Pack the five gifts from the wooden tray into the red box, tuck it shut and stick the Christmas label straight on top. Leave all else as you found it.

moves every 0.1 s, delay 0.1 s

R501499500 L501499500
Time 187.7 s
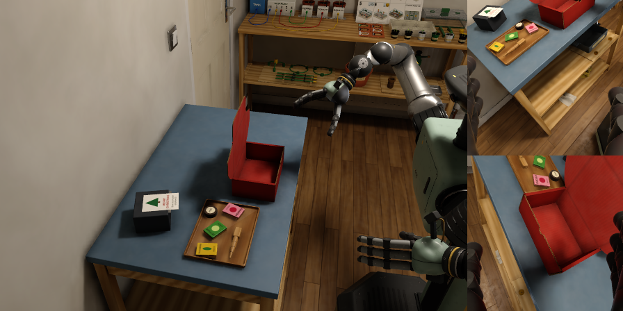C538 R565683539433559455427459555126t500425645i523574647m500574647r477574647e662665623 L586681402444545570583526549126t500576645i523426647m500426647r477426647e678706344

R501498500 L501498500
R501495500e500496500 L501495500e500496500
R501492500e500492500 L501492500e501492500
R502488500e500488500 L502488501e501488500
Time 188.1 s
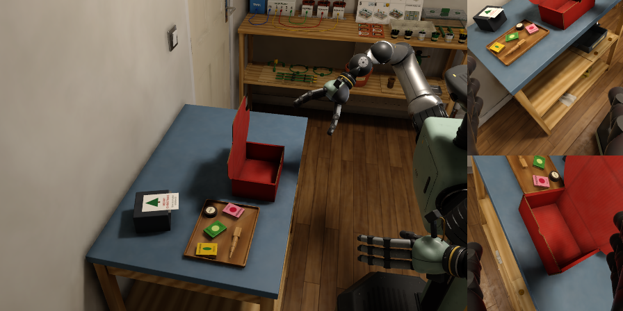C538 R565682539433559455427459555126t500425645i523574647m500574647r477574647e662664623 L586680402444545570583526549126t500576645i523426647m500426647r477426647e677705344

R502484500e500485500 L502484501e500485500
R501480500e500482500 L501480500e499482500
R501477501e500480500 L501477500e498480499
R501475501e500479500 L501475500e497478499
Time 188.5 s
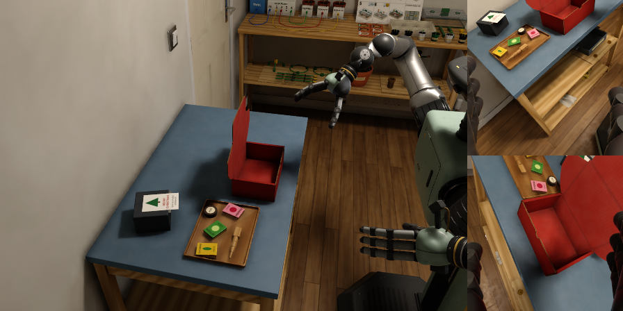C538 R565674539433559455427459555126t500425645i523574647m500574647r477574647e662658623 L586673402444545570583526550126t500576645i523426647m500426647r477426647e677699343

R501478500e500479500 L501478500e499479500
R501480500e500479500 L501479500e500480500
R501480500e500480500 L501480500e501480500
R501479500e500481500 L501480500e500481500
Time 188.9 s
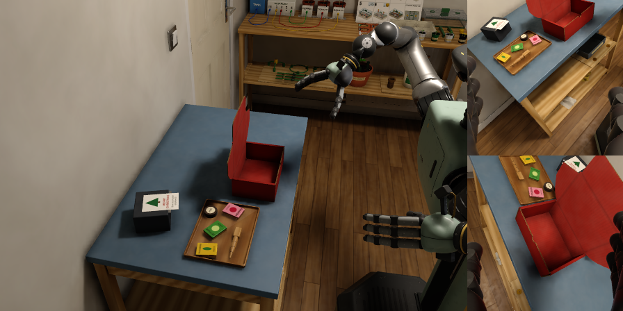C538 R565665539433559455427459555126t500425645i523574647m500574647r477574647e662648623 L586663402444545570583526549126t500576645i523426647m500426647r477426647e677689343

R502480500e500482500 L502480500e500482500
R502481501e500482500 L502481501e500482500
R501482501e500482501 L501482501e501482501
R501480500e500480500 L501479500e501480500
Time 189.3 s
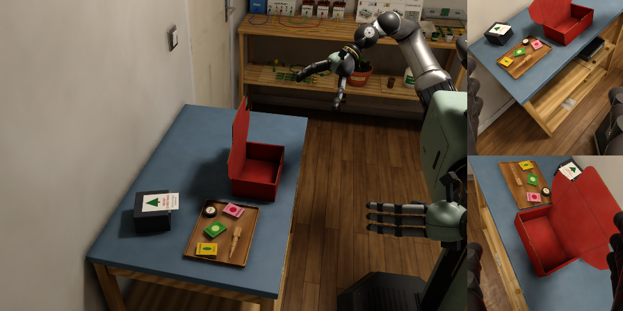C538 R565656539433559455427459555126t500425645i523574647m500574647r477574647e662640623 L586655402444545570583526549126t500576645i523426647m500426647r477426647e676681343

R501480500e500481500 L501479500e500481500
R501480500e500481500 L501480500e499482500
R501480500e500481500 L501480500e500481500
R502482500e500482500 L502482500e501482501
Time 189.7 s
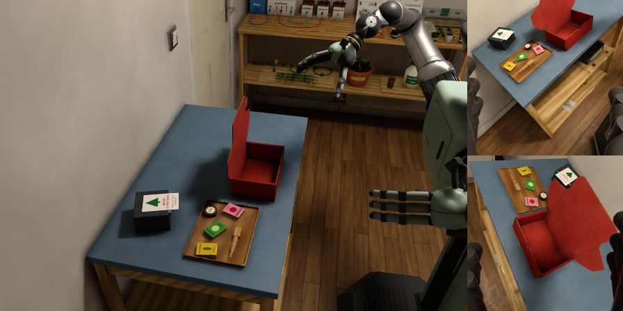C538 R565648539433559455427459555126t500425645i523574647m500574647r477574647e662632623 L586646402444545570583526549126t500576645i523426647m500426647r477426647e676672343

R502482501e501482501 L502482500e501482501
R501480501e500480500 L501479501e500480500
R501479500e500480500 L501479501e500480500
R501479500e500480500 L501480500e500481500
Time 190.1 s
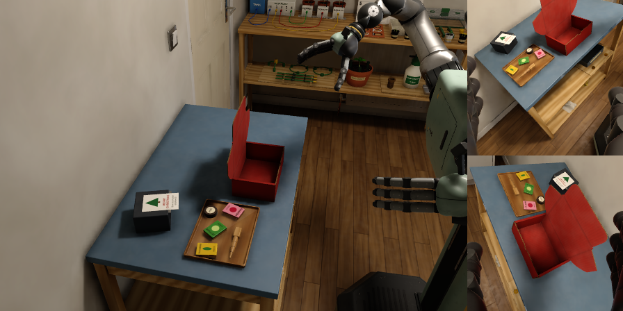C538 R565640539433559455427459555126t500425645i523574647m500574647r477574647e662623623 L586638403444545570583526549126t500576645i523426647m500426647r477426647e677664343

R502480500e500480500 L502480500e500481500
R502479500e500480500 L502479500e500480500
R501480500e500481500 L501480500e500480500
R501481500e500481500 L501481500e500481500
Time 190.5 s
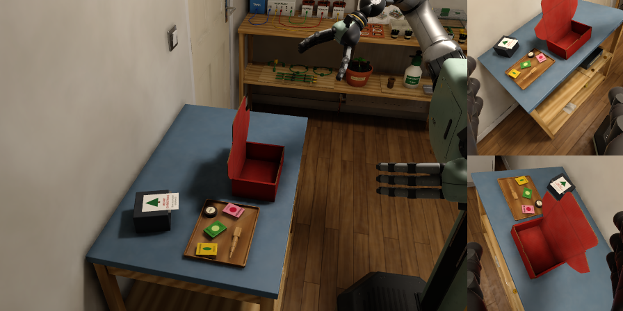C538 R565631539433559455427459555126t500425645i523574647m500574647r477574647e662614623 L586629402444545570583526549126t500576645i523426647m500426647r477426647e677655343

R501480500e500480500 L501480500e500481500
R502480501e500481500 L502481500e501481500
R502481501e500481500 L502481501e501481500
R502479500e500480500 L502479501e500480500
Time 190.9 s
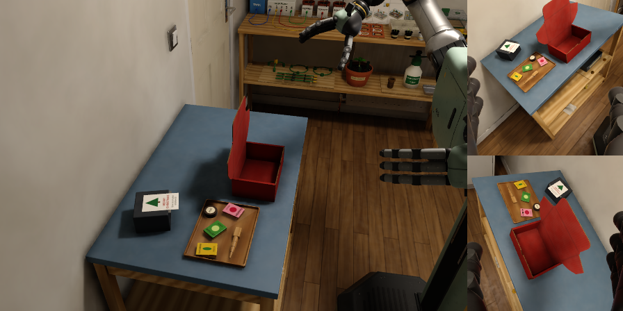C538 R565622539433559455427459555126t500425645i523574647m500574647r477574647e662606623 L586621402444545570583526549126t500576645i523426647m500426647r477426647e677647343

R501479500e500480500 L501479500e499480500
R501479500e500480500 L501479500e500480500
R501479500e500480500 L501479500e500480500
R502481500e500481500 L502480500e500481500
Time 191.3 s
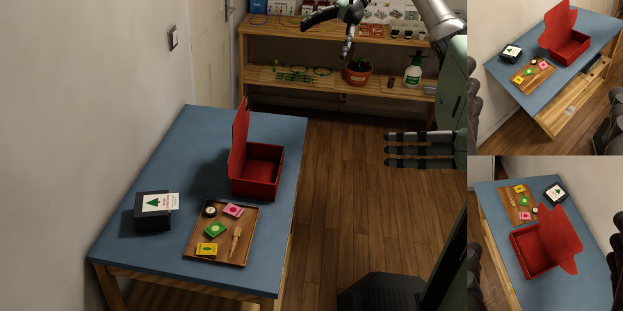C538 R565613539433559455427459555126t500425645i523574647m500574647r477574647e662597623 L586612402444545570583526549126t500576645i523426647m500426647r477426647e677638343

R502481501e500481500 L502480500e500481500
R501482501e500481501 L502482501e502482501
R501485500e501482501 L501485501e504483502
R502489500e501487501 L501489500e503487501
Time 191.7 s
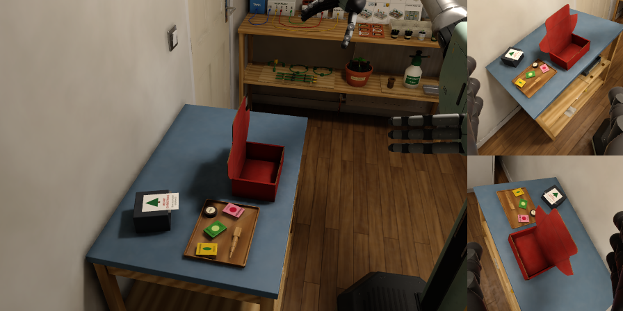C538 R564606539433559455427459555126t500425645i523574647m500574647r477574647e662589623 L586604402444545570583526549126t500576645i523426647m500426647r477426647e677630343

R502492500e500493500 L502493500e500493501
Le500498500
L501498500
hold
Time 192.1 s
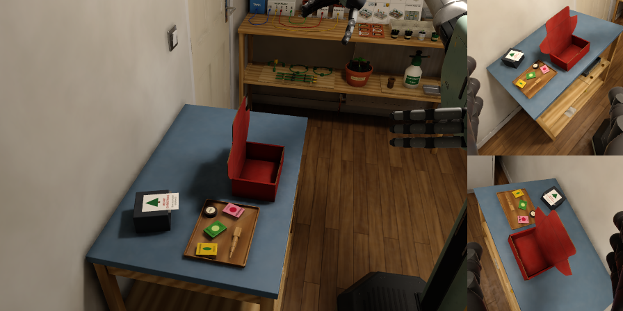C538 R565604539433559455427459555126t500425645i523574647m500574647r477574647e662585623 L586602402444545570583526549126t500576645i523426647m500426647r477426647e678626344

hold
hold
B503498499
B513492496
B526483493
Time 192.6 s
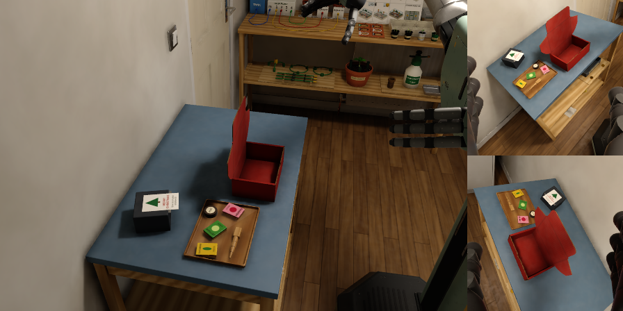C538 R565603539433559456427459555126t500425645i523574647m500574647r477574647e662585624 L586602402444545570583526549126t500576645i523426647m500426647r477426647e677626344

B538476490
B544472488
B545472488
B539475490
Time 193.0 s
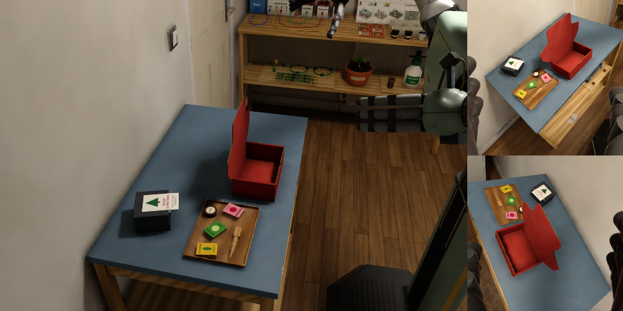C538 R554603554432559458429459557126t500425645i523574647m500574647r477574647e653585636 L571601417446544572584526547126t500576645i523426647m500426647r477426647e660626355

B529482492
B516490495
hold
hold
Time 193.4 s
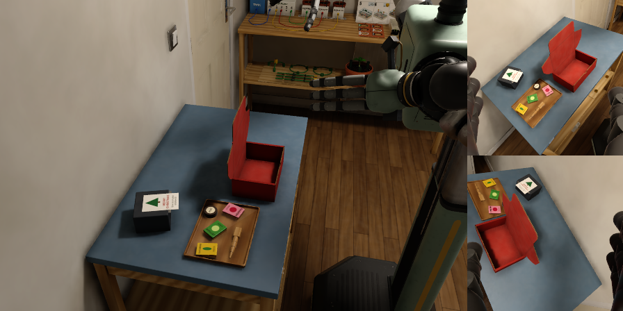C538 R542604570431559459430460559126t500425645i523574647m500574647r477574647e646585647 L556601432448545573586526545126t500576645i523426647m500426647r477426647e646626367

hold
hold
hold
hold
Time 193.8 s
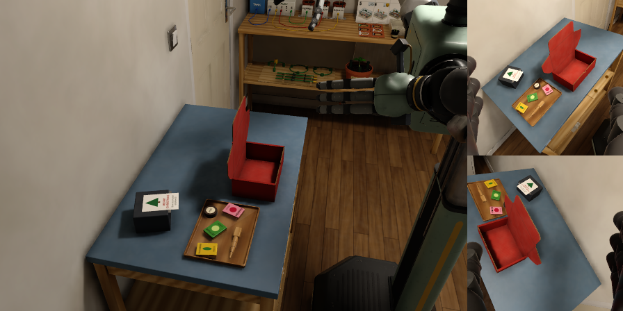C538 R545603567431559459430459559126t500425645i523574647m500574647r477574647e646585646 L559601429448544573585526545126t500576645i523426647m500426647r477426647e646626366

hold
hold
hold
hold
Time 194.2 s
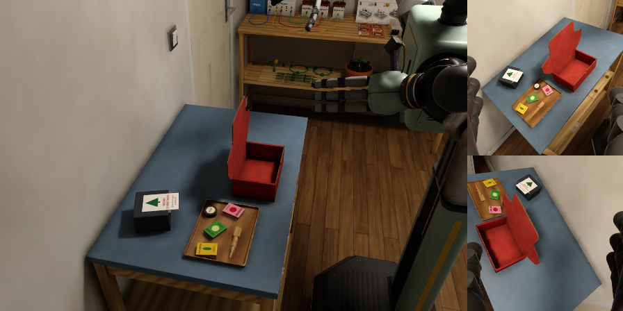C538 R543603568431559459430459559126t500425645i523574647m500574647r477574647e646585647 L557602431448545573586526545126t500576645i523426647m500426647r477426647e646626367

L491503506497502501500t500496500i500504500m500504500r500504500
L479506514494504502500t500493500i500507500m500507500r500507500
L469510520492505503500t500490500i500509500m500509500r500509500
L462514523490506503500t500490500i500510500m500510500r500510500
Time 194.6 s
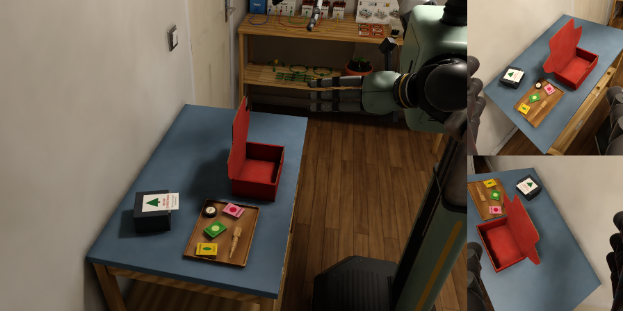C538 R544603568431559459430459559126t500425645i523574647m500574647r477574647e646585646 L553603433450547572586529541124t500572645i523430647m500430647r477430647e642623365

L458519524489507503500t500491500i500510500m500510500r500510500
L457523521489507503500t500492500i500504500m500504500r500504500
L458527516491506502500t500494500i500504500m500504500r500504500
L460532511492505500500t500499500i500500499m500500499r500500499
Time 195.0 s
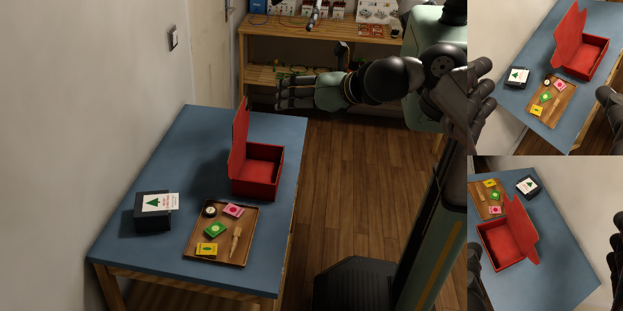C538 R544603568431559459430459559126t500425645i523574647m500574647r477574647e645585646 L537610441455555570589537529104t500562646i523441647m500441647r477441647e622613362

L463536503493503499500t500497501i500506500m500506500r500506500
L466539496493502498500t500503499i500501500m500501500r500501500
L470541489494502497500t500499499i500502500m500502500r500502500
L473543484494501496500t500498499i500502500m500502500r500502500
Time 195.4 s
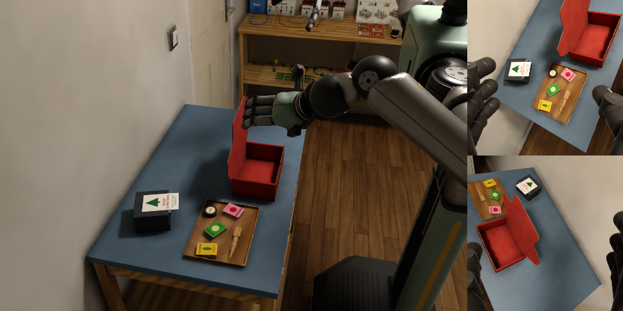C538 R544603568431559459430459559126t500425645i523574647m500574647r477574647e646585647 L518627444461564566591538517096t500559646i523445647m500445647r477445647e606609363

L476544481495500496500t500485501i500509501m500509501r500509501
L479544481496499496500t500499500i500501500m500501500r500501500
L481546481496499497500t500501500i500498500m500498500r500498500
L483547483496499497500t500504499
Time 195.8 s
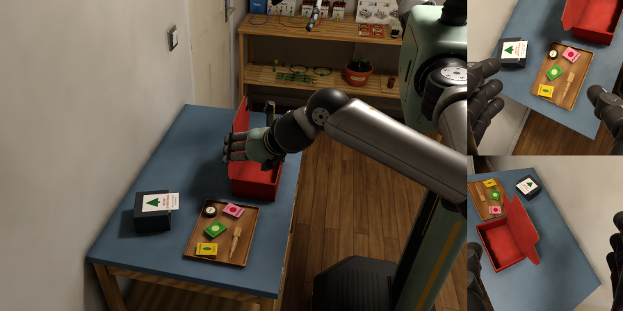C538 R544603568431559459430459559126t500425645i523574647m500574647r477574647e646585647 L506646436466571562593533513085t500552646i523449647m500449647r477449647e599610365

L485548487497498497500
L486550491499498497500
L488551497500497498500
L489551504501496499500
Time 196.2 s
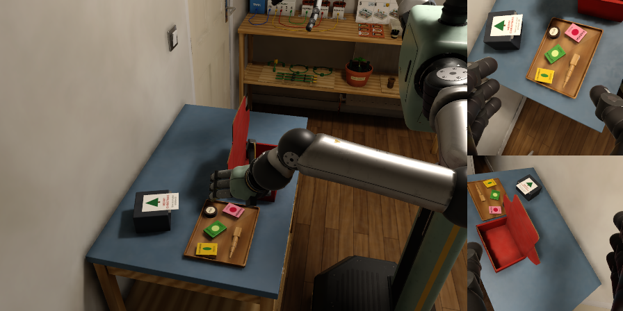C538 R544603568431559459430459559126t500425645i523574647m500574647r477574647e646585647 L499668429469575559595529514093t500556645i523446647m500446647r477446647e593612366

L489551512502495500500
L490550518503494501500
L492546524504492501500e484512507
L493543530505491501500e483512509
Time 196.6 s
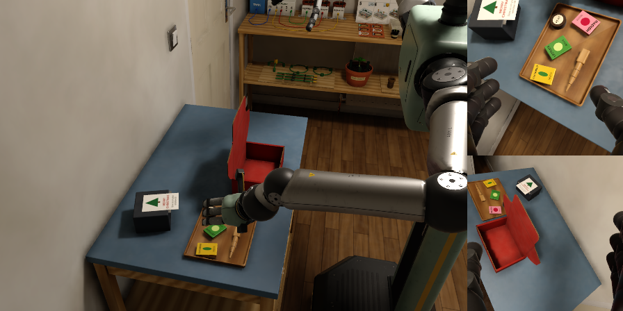C538 R544603568431559459430459559126t500425645i523574647m500574647r477574647e646585647 L493691433466573559594527521093t500556645i523445647m500445647r477445647e587617369

L493539536506489501500
L494537539506488501500
L494534543507487501500
L494533543507487501500
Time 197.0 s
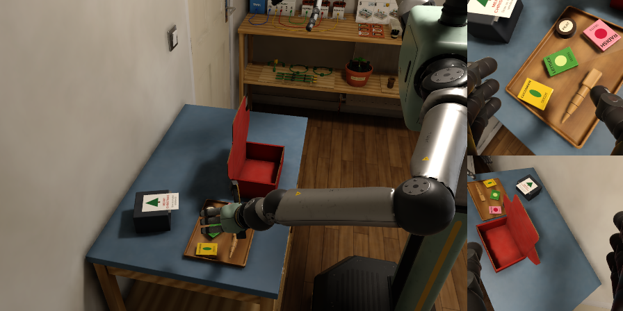C538 R544603568431559459430459559126t500425645i523574647m500574647r477574647e646585646 L489710447457569559590525537093t500556645i523445647m500445647r477445647e579624374

L493533538506490500500
L491533533504493500500
L491528524503495501500
L493520514
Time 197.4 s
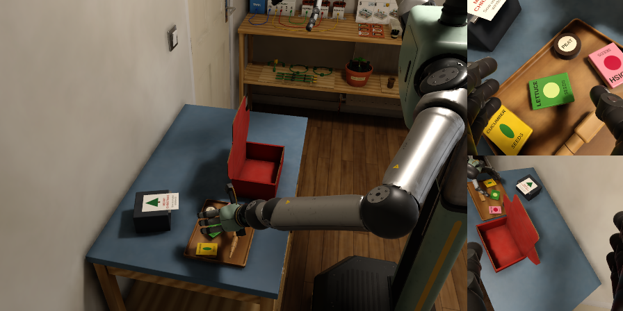C538 R544603568431559459430459559126t500425645i523574647m500574647r477574647e646585646 L485725463449564557583520551093t500556645i523445647m500445647r477445647e570637383

L496510507
hold
L501499500
hold
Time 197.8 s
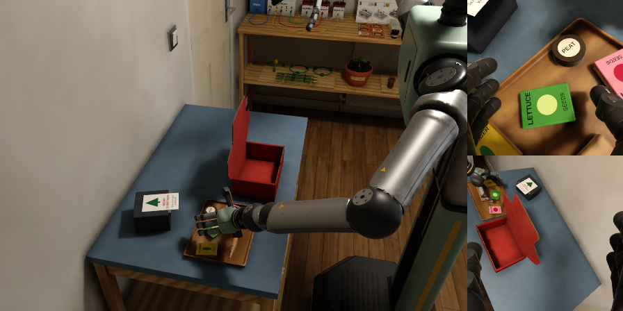C538 R544603568431559459430459559126t500425645i523574647m500574647r477574647e646585647 L482731467447563557582520554093t500556645i523445647m500445647r477445647e567641387

L501499500
hold
L501498500
hold
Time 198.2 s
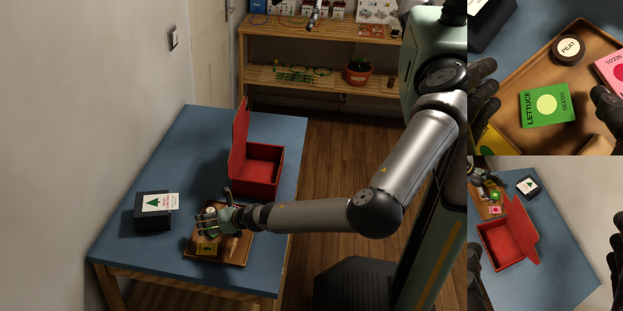C538 R544603568431559459430459559126t500425645i523574647m500574647r477574647e646585646 L482731467447563557582521554093t500556645i523445647m500445647r477445647e567641387

hold
hold
L502500499t500494500i500503500m500503500r500503500
L502503497500499500500t500490500i500506500m500506500r500506500
L502507498t500488500i500510500m500510500r500510500
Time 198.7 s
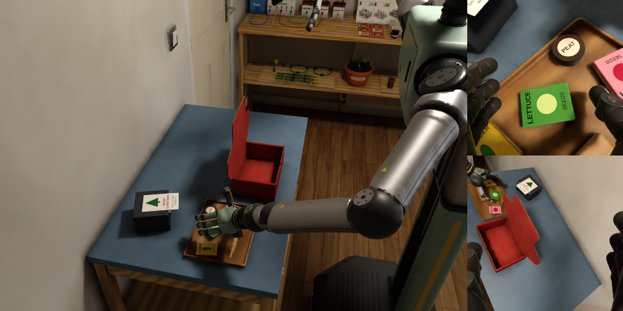C538 R544603568431559459430459559126t500425645i523574647m500574647r477574647e646585647 L482731467447563557582521554089t500553645i523447647m500447647r477447647e567641387

L501510500i500511500m500511500r500511500
L501512500i500511500m500511500r500511500
L501511500t500496500i500511500m500511500r500511500e495504507
L501506500t500495500i500512500m500512500r500512500e496501505
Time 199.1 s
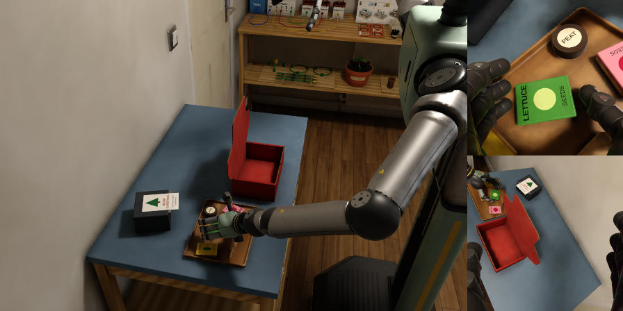C538 R544603568431559459430459559126t500425645i523574647m500574647r477574647e646585647 L483736467447563557582520554067t500544645i523459647m500459647r477459647e567644388

Lt500494500i500505500m500505500r500505500
Lt500491500i500505500m500505500r500505500
L502500499t500499500i500501500m500501500r500501500
L503491496t500493499i500505499m500505499r500506499
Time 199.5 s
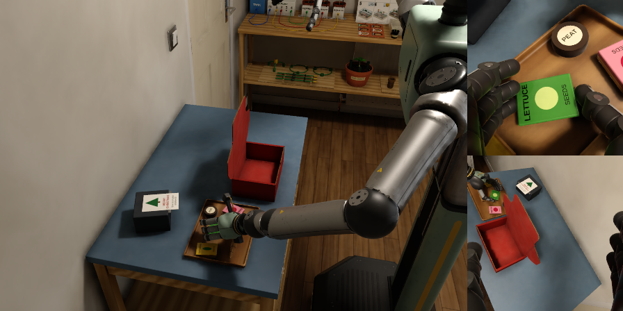C538 R544603568431559459430459559126t500425645i523574647m500574647r477574647e646585647 L482736467446562557581521554054t500539645i523467647m500467647r477465647e566644389

L505480494t500485497i500509498m500509498r500511498
L508466493t500479495i500511497m500511497r500514497
L514461496500502500500i500508498m500508498
L523464507500507500500t500482496i500508499m500508499r500520496
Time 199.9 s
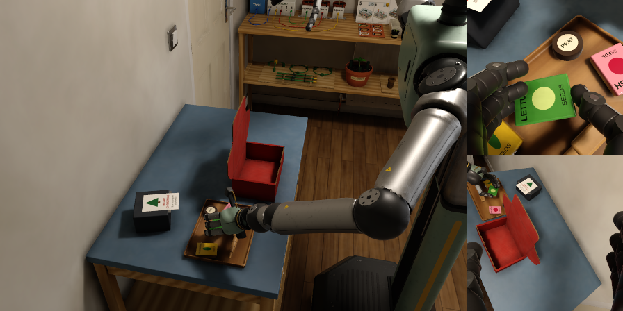C538 R543603568431559459430459559126t500425645i523574647m500574647r477574647e646585647 L485727464446563557581521554039t500534644i523477645m500477645r477463647e569639384

L533474520500512500500t500487497i500504500m500504500r500519497
L537481528500514500500t500490499i500501501m500502501r500518498
L537485531500515499500t500493499i500498501m500498501r500516498
L536487534500516500500t500496499i500496501m500496501r500515498e494496503
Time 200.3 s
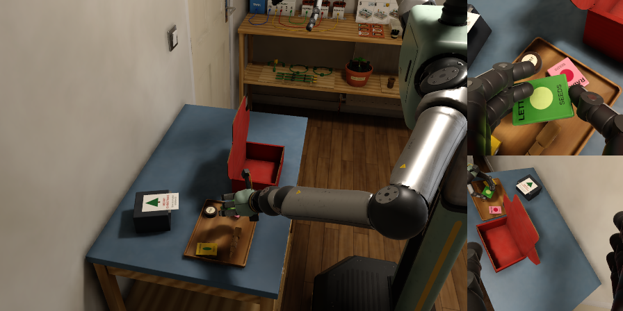C538 R544603568431559459430459559126t500425645i523574647m500574647r477574647e646585647 L499716474457563565590521539034t500533644i523481645m500481645r477462647e573633379

L534489536500515500500t500497499i500496501m500494501r500513498
L530492539500515500500t500498500i500496501m500495501r500512499
L526496542499516500500m500498501
L520499547499516499500t500494500i500499500m500501500r500514498
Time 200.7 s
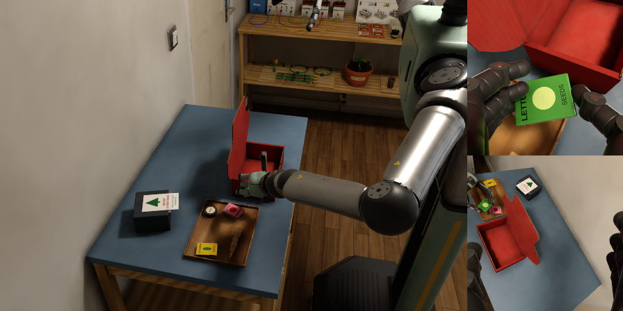C538 R544603568431559459430459559126t500425645i523574647m500574647r477574647e646585647 L511712488470563572596521521042t500535644i523477646m500476646r477464647e570633381

L514502549500516499500t500491499i500501500m500503500r500514498e470510532
L510505550500515500500t500489498i500502499e469510537
L509506549500515500500e470510541
L509506548500515500500t500491499i500501500r500512498
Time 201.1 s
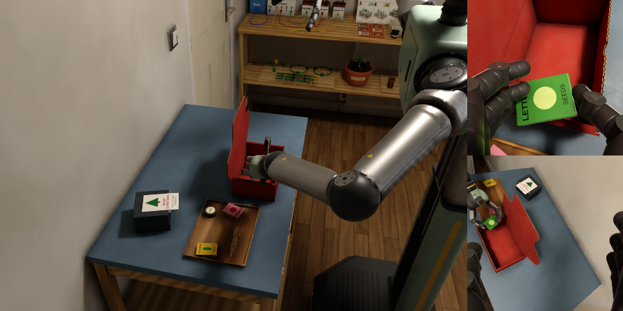C538 R543603568431559459430459559126t500425645i523574647m500574647r477574647e646585646 L518714513491564577598521495041t500536645i523477645m500478646r477465647e558637394

L508505550500515500500t500492499i500499501m500499500r500511498
L508506549499514500500t500494499
L508507549499514500500m500498500
L508515546500513500500t500495499i500499500r500510498e483506555
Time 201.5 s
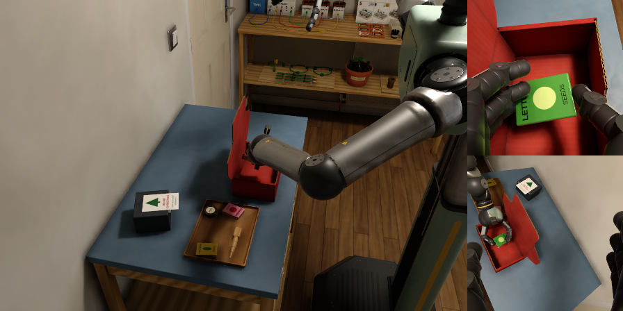C538 R544603568431559459430459559126t500425645i523574647m500574647r477574647e646585647 L522717534508564576594520473041t500536645i523477646m500477646r477465648e547642414

L507524539500511500500
L504532520500507500500t500494499r500512498
L502535504t500492499i500501500m500501500r500513498
L501530496500500501500t500490499
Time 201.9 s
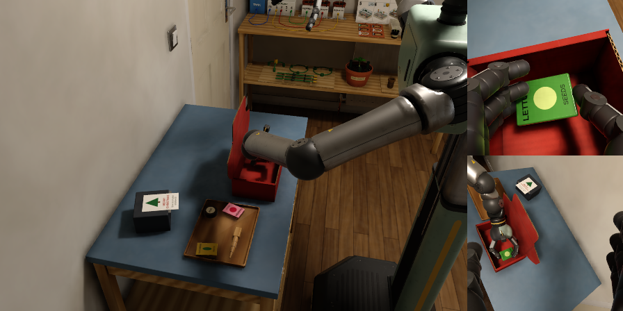C538 R544604569431559459430459559126t500425645i523574647m500574647r477574647e646585647 L524730548519564574589520460043t500537645i523476646m500476646r477465647e542646434

L501520496
L501510498
Lt500492499r500511498
Lt500493499
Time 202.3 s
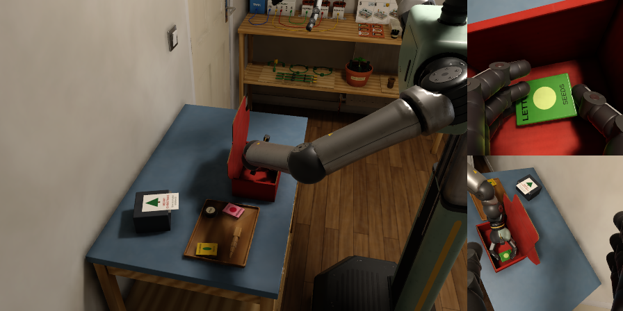C538 R544603568431559459430459559126t500425645i523574647m500574647r477574647e646585647 L524737547519564574589520460041t500536645i523477646m500477646r477465647e544651438

Lt500494499i500499500m500499500
Lt500495499r500511498
hold
L501499498t500494499
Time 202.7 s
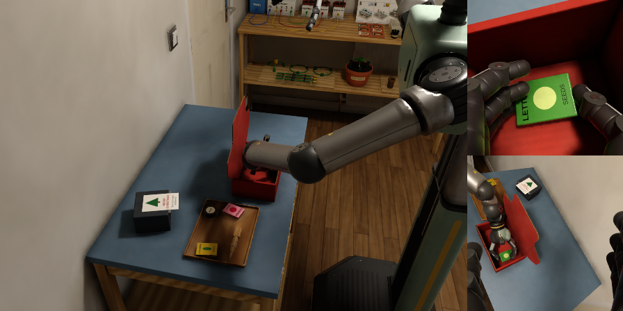C538 R544603568431559459430459559126t500425645i523574647m500574647r477574647e646585647 L524737547518564574589520460042t500537645i523476646m500476646r477465647e544651438

Lt500492499i500501500m500501500r500512498
L501499498t500490499r500513498
hold
Lt500491499r500512498
Lt500492499r500511498
Lt500496499r500506499
L500498499t500501500r500501500
Li500499500m500499500r500499500
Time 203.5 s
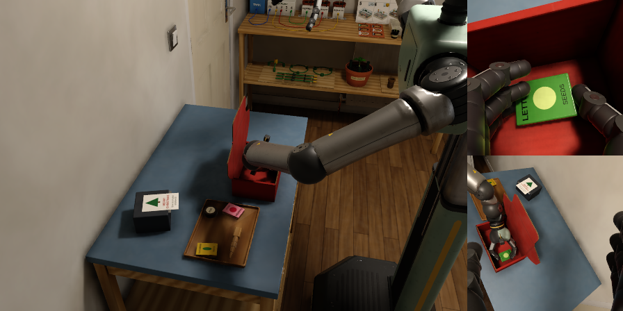C538 R544603568431559459430459559126t500425645i523574647m500574647r477574647e646585647 L524737547518564574589520460041t500536645i523477646m500477646r477464647e544651437

L501497499t500501500
Lt500501500i500498500m500498500
L501497499t500501500i500498500m500498500r500499500
L500492499t500505500i500494500m500494500r500495500
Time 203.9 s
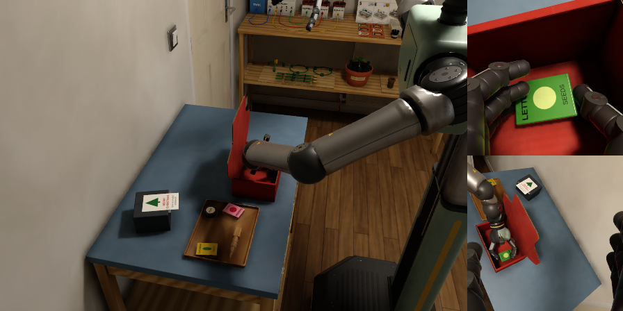C538 R544603568431559459430459559126t500425645i523574647m500574647r477574647e646585647 L524737547518564574589520460044t500538645i523476646m500476646r477463647e544651437

L500483499t500509500i500487501m500487501r500492500
L500471496t500511500i500482501m500482501r500491500e494484490
L501461492500498500500i500484500m500484500r500493499e494479481
L499459481499494500500t500504500r500497499
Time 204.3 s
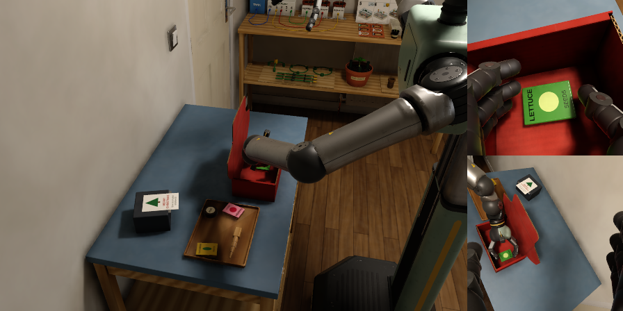C538 R544603568431559459430459559126t500425645i523574647m500574647r477574647e646585647 L524730547518564574589521460063t500545645i523465647m500465647r477456647e543647434

L498464468499490499500t500501500
L497471458498487499500t500499500m500498500r500501500
L497478452498485500500
L497482450498484500500e520486452
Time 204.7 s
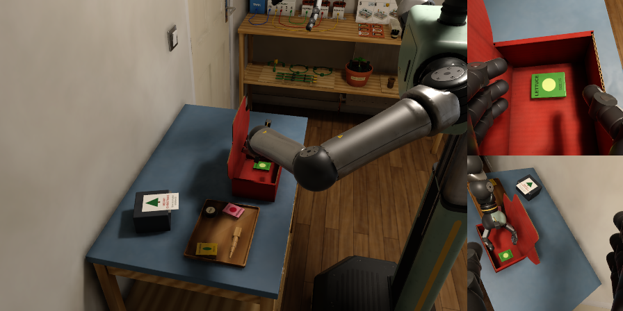C538 R544603568431559459430459559126t500425645i523574647m500574647r477574647e646585647 L522714534508566575594519473076t500549645i523455646m500455646r477453647e545640416

L497484451498484500500r500501500e522485456
L496483452498484500500e524485459
R501500500 L497484450497484499500e527486461
L495484451497483500500e528484464
